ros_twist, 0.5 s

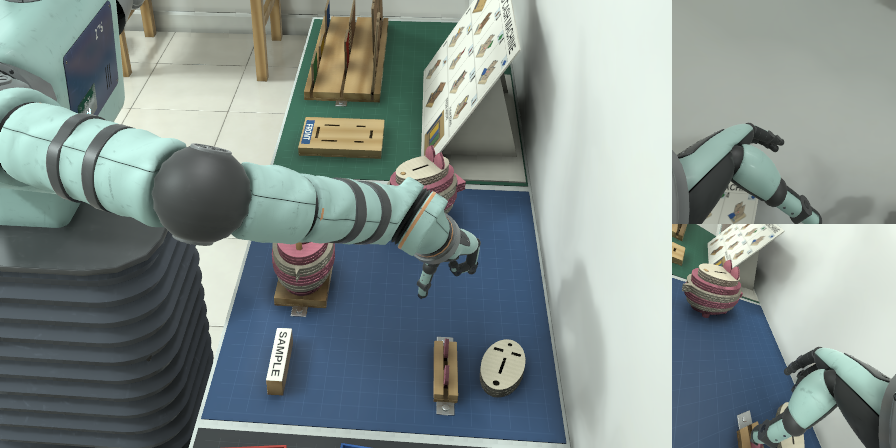R 583 -118 121, -7 11 -99, 79 61 1, 50, tips 12 -3 104, 13 82 105, 6 37 62. L 459 308 516, 30 -85 -44, -95 -25 -17, 81, tips 13 10 103, 18 -89 104, 3 -89 105. Base. Camera 520 -980 877, -8 79 -61, 100 9 -2

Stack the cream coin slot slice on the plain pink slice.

right_twist: {linear: {x: 0.048, y: -0.032, z: -0.017}, angular: {x: 0.15, y: 0.09, z: -0.69}}
right_gripper: {position: 0.049}
right_thumb: {thumb_x: 0.000, thumb_y: 0.000, thumb_z: 0.000}
right_index: {index_x: 0.000, index_y: 0.000, index_z: 0.000}
right_middle: {middle_x: 0.000, middle_y: 0.000, middle_z: 0.000}
left_twist: {linear: {x: 0.000, y: 0.000, z: 0.000}, angular: {x: 0.00, y: 0.00, z: 0.00}}
left_gripper: {position: 0.081}
left_thumb: {thumb_x: 0.000, thumb_y: 0.000, thumb_z: 0.000}
left_index: {index_x: 0.000, index_y: 0.000, index_z: 0.000}
left_middle: {middle_x: 0.000, middle_y: 0.000, middle_z: 0.000}
cmd_vel: {linear: {x: 0.000, y: 0.000}, angular: {z: 0.000}}
